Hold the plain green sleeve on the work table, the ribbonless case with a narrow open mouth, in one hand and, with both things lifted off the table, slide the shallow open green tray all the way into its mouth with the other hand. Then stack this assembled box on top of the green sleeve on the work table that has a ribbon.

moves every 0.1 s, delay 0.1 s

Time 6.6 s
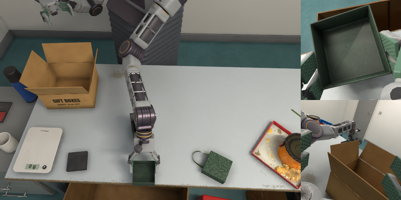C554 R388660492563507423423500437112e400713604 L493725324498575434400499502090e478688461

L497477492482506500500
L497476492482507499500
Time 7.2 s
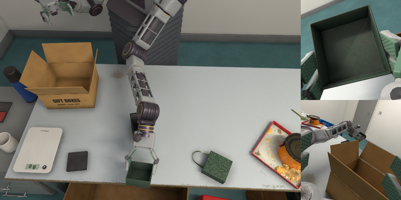C554 R388660492563507423423500437112e400713604 L491710318487545411401504517090e481697467

L495475497483508496500e527520503
L494474499483508495500e530520502
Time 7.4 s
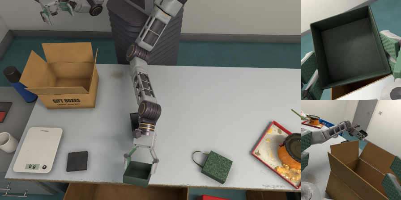C554 R388660492563507423423500437112e400713604 L490705317483533407403509522090e486701468

L494474501484509495500
L493475504484509494500
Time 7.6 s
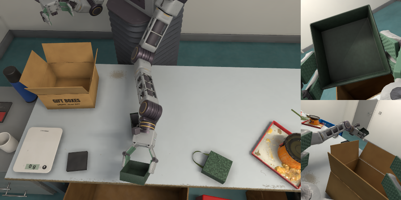C554 R388659492563507423423500437112e400713604 L488700316478522405405516525090e492705469

L493475507485509494500
L492476510486510493500
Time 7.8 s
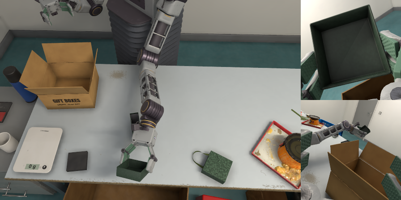C554 R388660492563507423423500437112e400713604 L487694317473512405407523529090e499710470

L491476514486511491500
R502499499501499502500 L490478519487511490500
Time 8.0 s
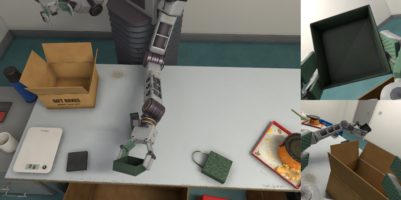C554 R388660492563507423423500437112e400713604 L485690319467504406411531533090e508713470

R505499496503497503500 L490479523488511490500e553508500
R513498488505495506500 L489481528490512489500e553506501
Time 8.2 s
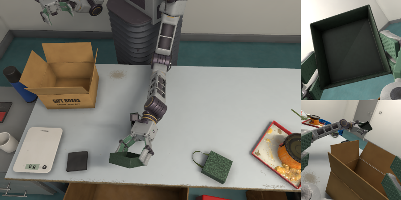C554 R389660492563508423423499436112e400713604 L483685322460498408416541536090e517716470

R520498480507494508500 L489484533492513488500
R527498472507493510500 L488487539494514488500
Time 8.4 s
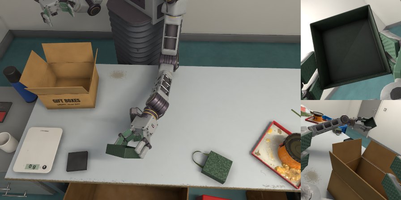C554 R392659488567515427426499432112e394709599 L480680330450495413425553540090e533718472

R532497466507492511500 L488488544496514488500
R534497464506491511500e486481457 L488492548499514488500
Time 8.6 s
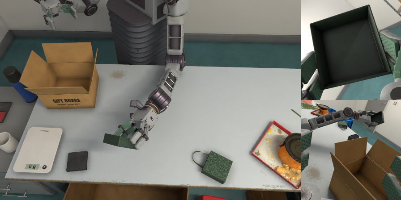C554 R397660483569522431429498429112e392707595 L478679336444496417432559543090e538718473

R534498464504491510500 L489495551501515488500
R535498464503492510500 L490498553503516488500
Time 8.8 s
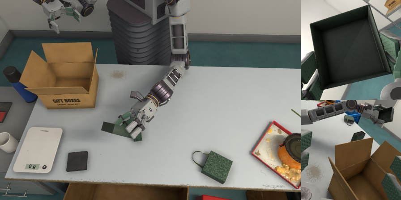C554 R406659472572533439436495423112e388701582 L475677349434502425445566551090e549718478

R535498464502492511500 L490500555504516489500e535494507
R534498464501492511500 L491502555506515490500e531493507
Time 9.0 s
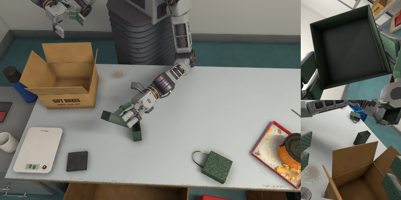C554 R414659464573540444442492419112e387696573 L473677360426510433457569558090e556717480

R534498463500492511500 L491504554508515491500e527493506
R534499463499492511500 L492506553509515492500
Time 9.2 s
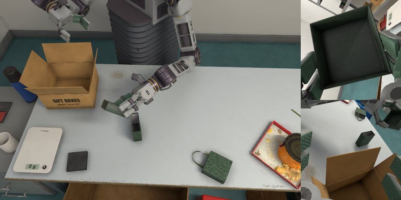C554 R421659456573546449448488415112e387691563 L471678372420518442468568565090e562716482

R534500464499493511500 L493508552510515493500
R534501464498493512500e513476460 L494508550511515493500
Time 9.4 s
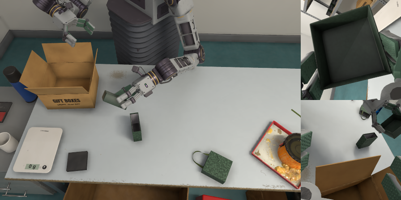C554 R427659449572551453454485413112e388689559 L470679381417524450476566571090e565715483

R534502464497492513500e516475460 L494507548512515494500
R535504464496492513500e517474463 L495508544512515495500
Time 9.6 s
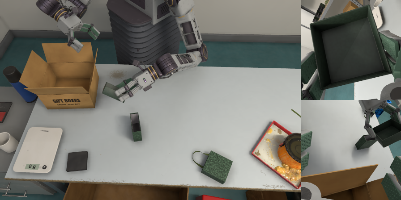C554 R434660441570556457460481410112e390683550 L468681391413532461487561578090e568714484

R533506465495492513500e518475468 L497508539512514496500
R528509471494493513500e517479474 L498505531512513497500
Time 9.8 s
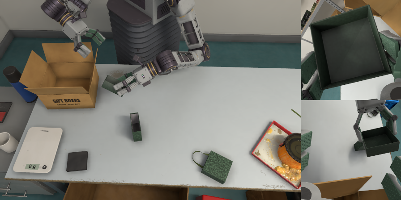C554 R442662433567562460469475408112e394678542 L467683401411537474498554584090e571713485

R522511478494495512500e514485481 L498504523511511498500
R515510486495496509500 L499502515509508498500
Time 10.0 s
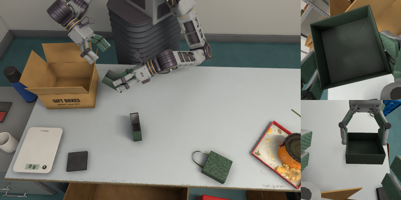C554 R449665425562568462479467408112e399671534 L466685409410541488509545589090e573711483

R508508493496498506500 L500500509506505499500
R503504499498499503500 L500499504
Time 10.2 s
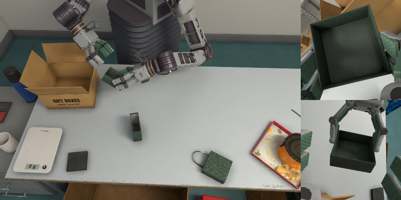C554 R452667422559571461484464408112e400670533 L466686411410543496514539591090e573711482

hold
hold
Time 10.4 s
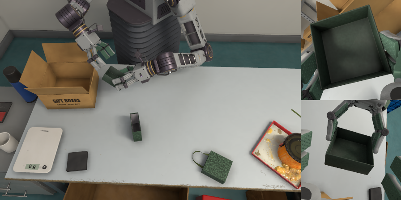C554 R452668422558572461485462409112e400670533 L466686412410543497515538591090e573711482

hold
hold
hold
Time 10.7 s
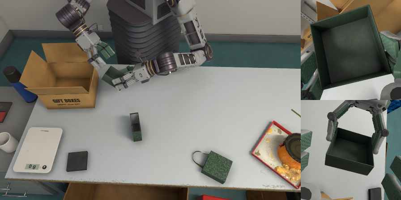C554 R453668422558572461485462409112e400670533 L466686412410543497515538591090e573711482

hold
R500497503 L499498502
hold
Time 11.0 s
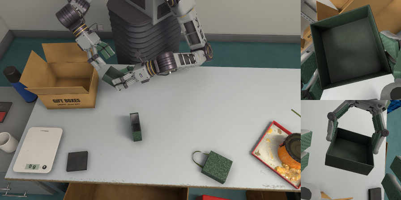C554 R453668422558571461485462409112e400670533 L466686412410543497515538591090e573711482

hold
hold
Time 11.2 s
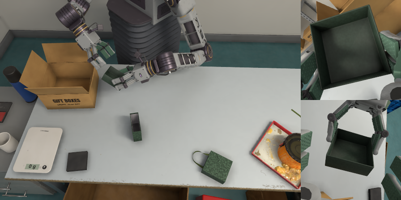C554 R452668422558571461485462409112e400671533 L466686412410543497515538591090e573711482

R502503498
R504507495
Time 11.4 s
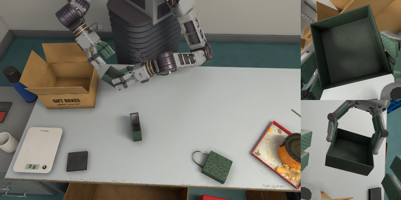C554 R452668422558571461485462409112e400671533 L466686412410543497515538591090e573711482

R506513491501500501500
R507517489
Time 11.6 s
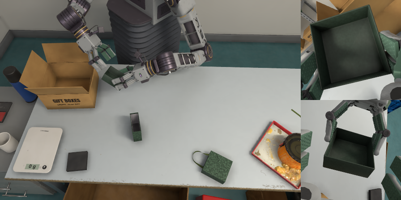C554 R454671419558572461485463408112e402670532 L466686412410543497515538591090e573711482

R508516490
R509514493500500500500
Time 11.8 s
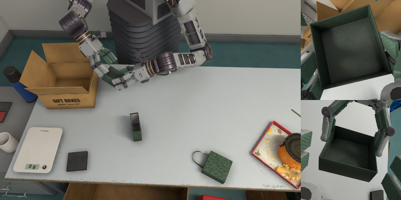C554 R456676416557572462485463408112e404670531 L466686412410543497515538591090e573711482

R508510496
R507507497
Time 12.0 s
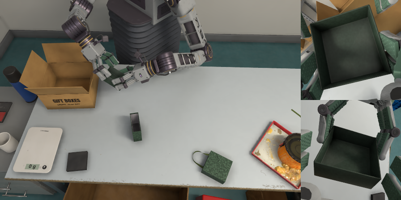C554 R458678415557573462485464408112e405671530 L466686412410543497515538591090e573711482

R504503499
hold
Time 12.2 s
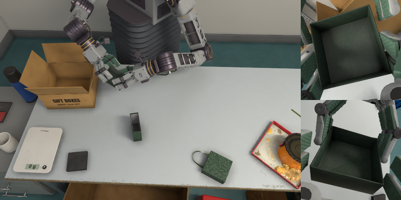C554 R459680414557573462485464408112e406671530 L466686412410543497515538591090e573711482

hold
R500498502500500500472
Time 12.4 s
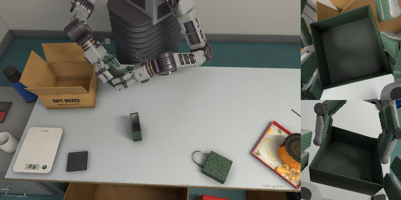C554 R459680414557573462485463408112e406671530 L466686412410543497515538591090e573711482

hold
hold
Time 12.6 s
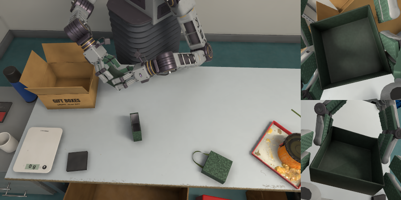C554 R458680414557573462485464408104e406671530 L466686412410543497515538591090e573711482

hold
hold
